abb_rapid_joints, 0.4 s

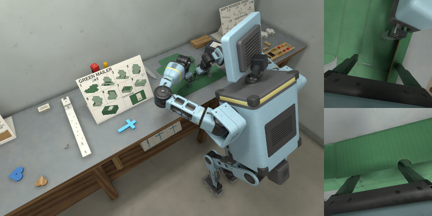R joints 123 21 -91 99 -102 87 -100, 539 -52 17, 23 -1 -97, 3 100 0, 109. L joints 125 30 -87 95 -84 82 -25, 542 86 50, 4 -21 -98, -100 0 -4, 110. Torso joints 331. Base. Camera -228 816 1053, 51 -35 -78, -57 -82 0
T_ROB_R: MoveAbsJ [123.3,21.1,-90.7,99.0,-102.2,87.2,-100.1], vmax, fine, tool0;
T_ROB_R: g_MoveTo 109.5;
T_ROB_L: MoveAbsJ [124.9,30.5,-87.2,95.3,-84.1,81.9,-25.3], vmax, fine, tool0;
T_ROB_L: g_MoveTo 110.0;
Set_torso [331.4];
Set_base [0.0,0.0,0.0];

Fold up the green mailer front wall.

T_ROB_R: MoveAbsJ [122.2,20.5,-92.0,98.2,-102.5,86.9,-101.5], vmax, fine, tool0;
T_ROB_R: g_MoveTo 110.0;
T_ROB_L: MoveAbsJ [124.1,30.8,-87.4,95.2,-85.4,81.1,-25.9], vmax, fine, tool0;
Set_base [-0.1,-0.1,0.0];
